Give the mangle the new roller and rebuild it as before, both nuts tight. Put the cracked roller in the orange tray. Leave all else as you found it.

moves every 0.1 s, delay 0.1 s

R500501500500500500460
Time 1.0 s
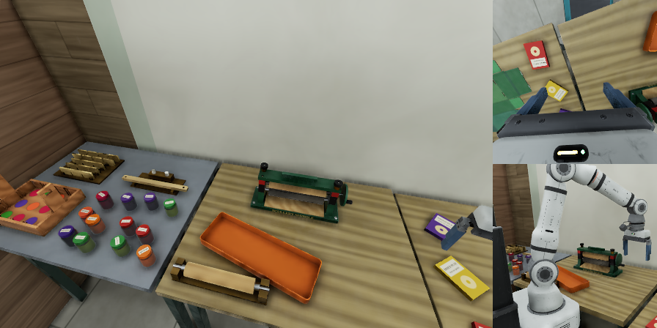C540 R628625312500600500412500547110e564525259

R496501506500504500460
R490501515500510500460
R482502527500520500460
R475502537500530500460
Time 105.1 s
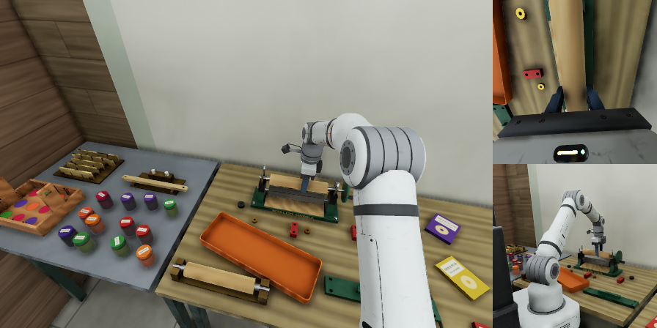C540 R554654402500600500527500596041e548558318

R502457497
R506462489
R511470480500500499500
R518488467
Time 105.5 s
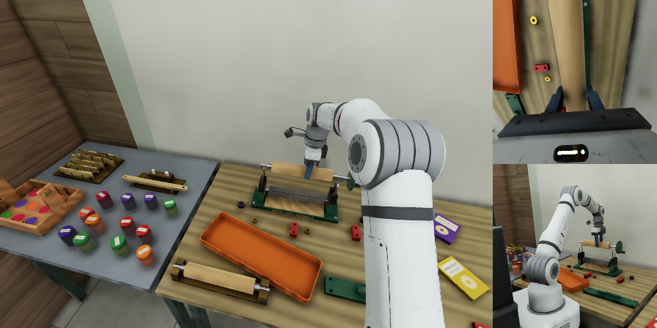C540 R555638401500600500527500596041e548551312

R523507459500500498500
R526521454
R525526455499500498500
R524529456
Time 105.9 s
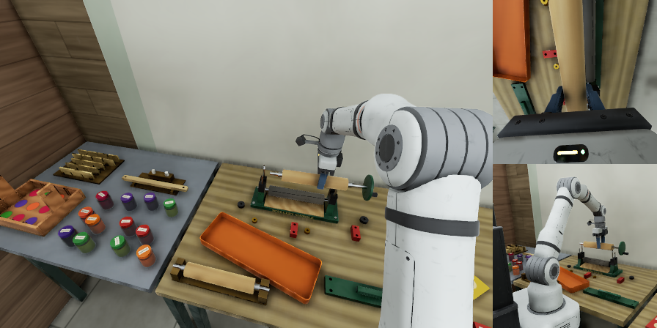C540 R564639385502600500527499596041e551542302

R523530457499500498500
R524530457
R523530458499500498500
R524530458499500498500
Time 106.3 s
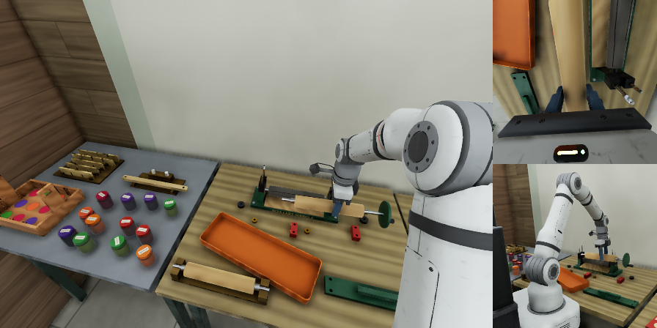C540 R573652368504600499527500596041e555538296

R523531458
R522532459500500499500
R521533462499500498500
R516533471
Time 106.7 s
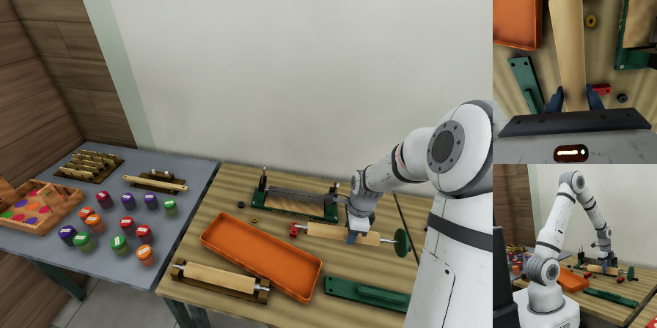C540 R582666350506600499527500596041e560538294

R509529481
R504520491
R501511497
R500504500
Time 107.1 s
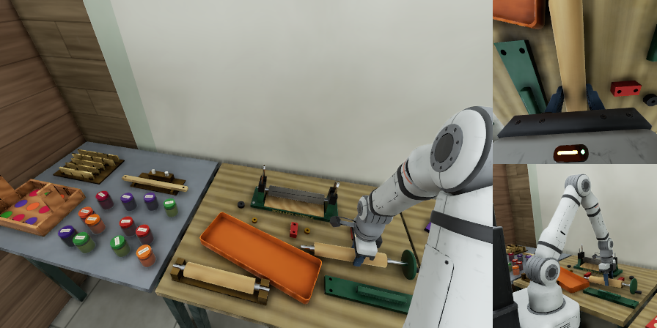C540 R587679341508600497527500596041e564542298

hold
hold
R500498500
hold
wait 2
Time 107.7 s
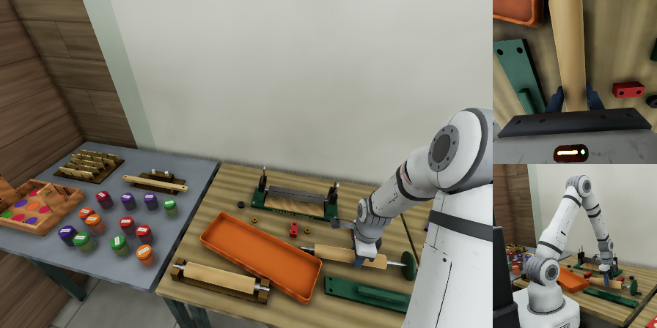C540 R587680342508600497527500596041e565542299

R500501500500500500531
hold
hold
hold
R499501499
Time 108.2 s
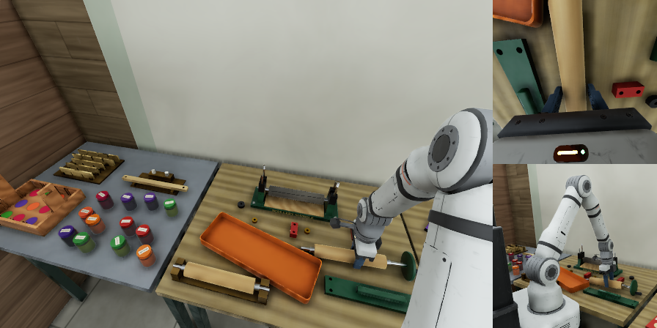C540 R587680342508600498527500596054e565543299

hold
hold
hold
R500497500
R500488500
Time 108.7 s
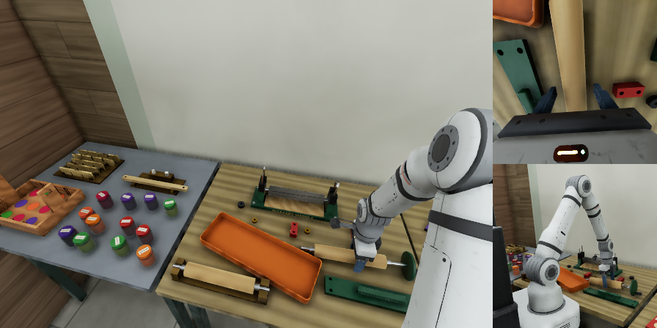C540 R587680342508600497527500596072e565542299

R500476501
R499465502
R499457507501500501500
R498452515
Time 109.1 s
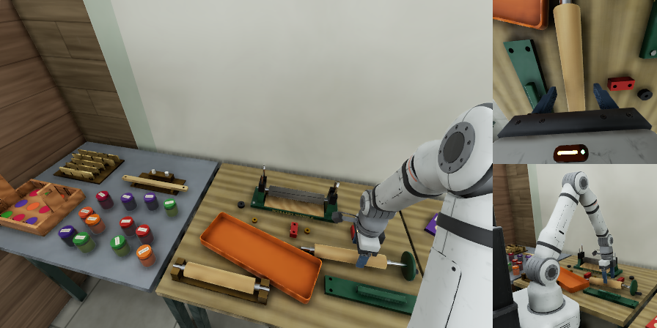C540 R587671342508600498527500596072e562538293

R497452525500500501500
R495456535500500501500
R495462542500500502500
R494468547
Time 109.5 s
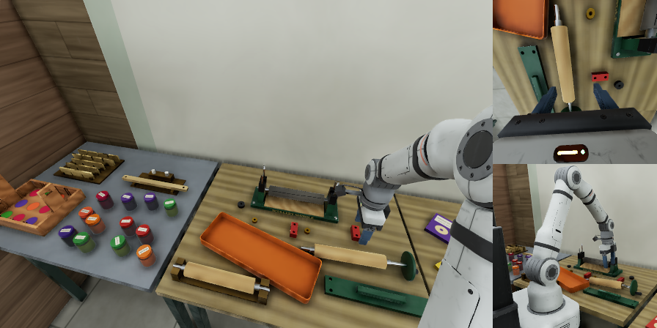C540 R586651352506600499527500596072e559533286

R494473550500500502500
R493477553501500502500
R493485554501500502500
R493497554501500502500
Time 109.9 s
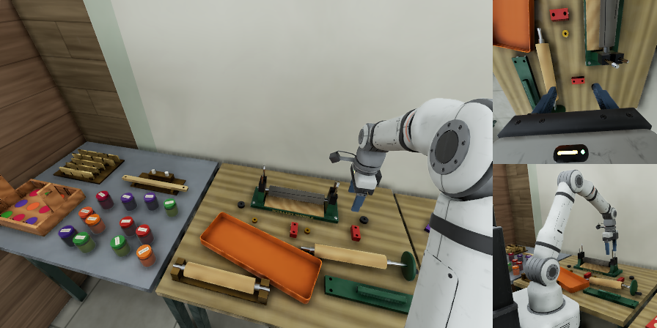C540 R584638372503600499527500596072e558538294

R494514549
R496534538501500502500
R497546525
R498549512
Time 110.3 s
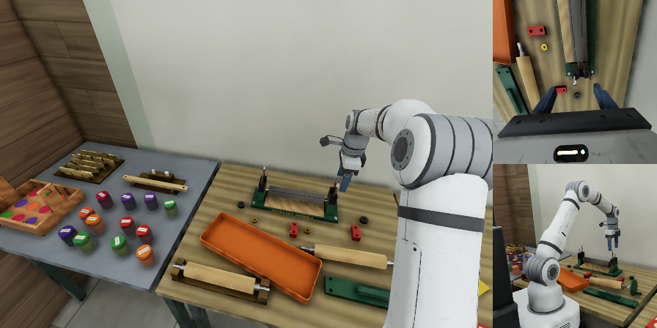C540 R582642391501600499527501596072e560549309

R499542504
R500529500
R500516500
R500507500
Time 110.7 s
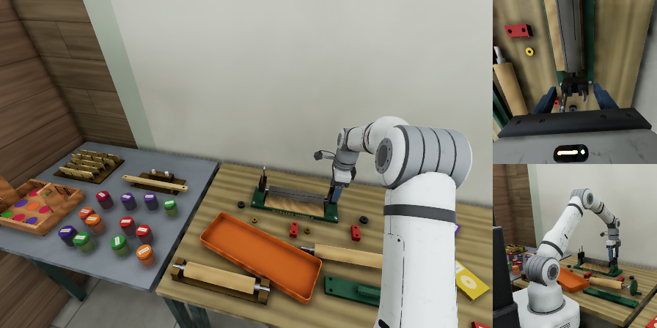C540 R581659395500600500527500596072e561557316

hold
hold
R500500499500500500469
hold
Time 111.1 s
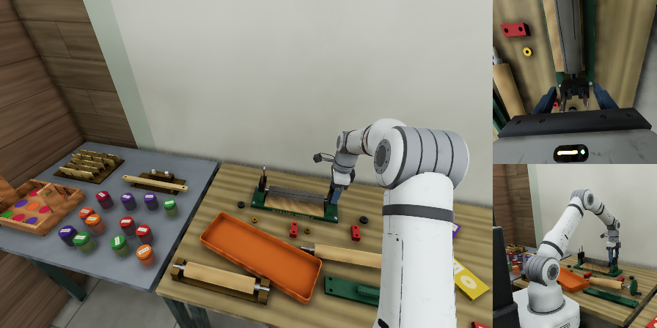C540 R581661395500600500527500596072e561558316

hold
R500501500
hold
hold
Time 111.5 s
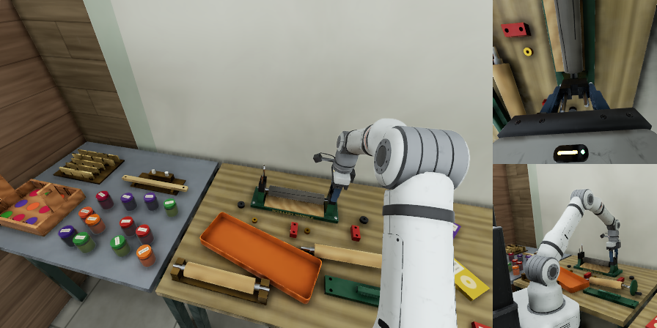C540 R581660395500600500527500596052e561558316

hold
R500492500
R500481500
R500469500
R500464500
R500462500
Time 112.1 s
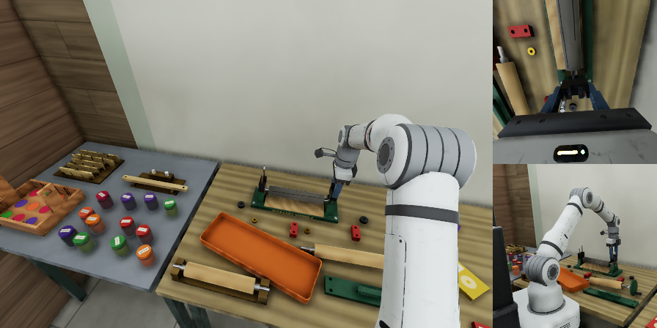C540 R582653395500600500527500596052e561555314

R500462500
R500463500
R499464500
R493473497
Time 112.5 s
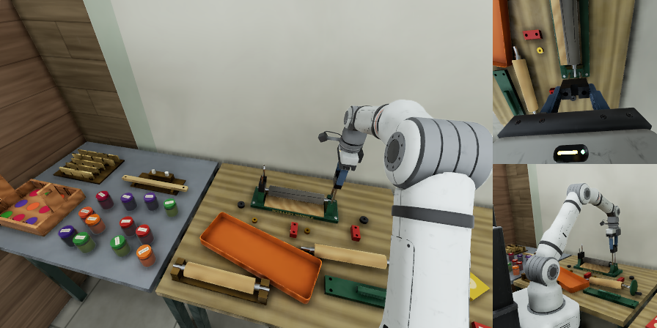C540 R582637395500600500527500596052e560550310

R483486494
R471505489
R462521486
R457532484
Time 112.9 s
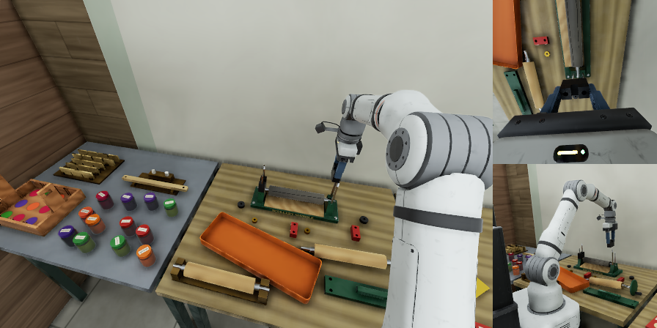C540 R575631393500600500527500596052e556546306

R456537483
R457539484
R458540484
R459541484
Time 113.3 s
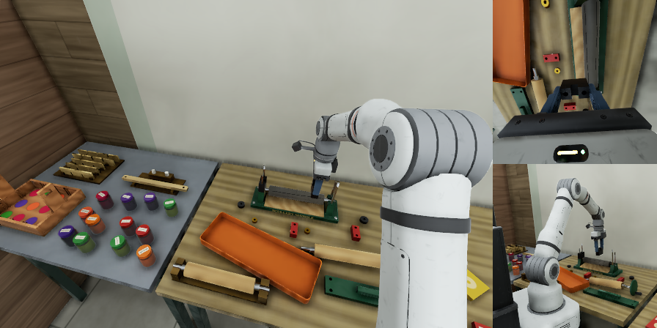C540 R557645387501600500527500596052e549544305

R460542485
R461543485
R463544486
R471541489
